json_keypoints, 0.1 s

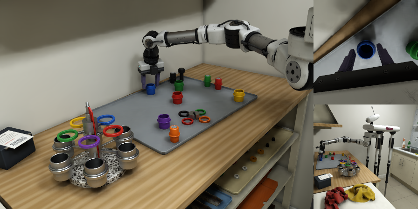R 940 -73 50, 18 -7 -98, -40 -92 -1, 56. Base. Camera 9 853 541, 63 -65 -41, -73 -68 -5
{"arm": {"points": [918.3, -64.5, 167.5, 955.8, -38.5, 50.1, 925.2, -108.4, 49.7]}, "base": [0.0, 0.0, 0.000]}

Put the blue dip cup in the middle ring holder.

{"arm": {"points": [918.0, -64.7, 167.6, 950.7, -49.9, 50.2, 930.0, -97.4, 49.9]}}
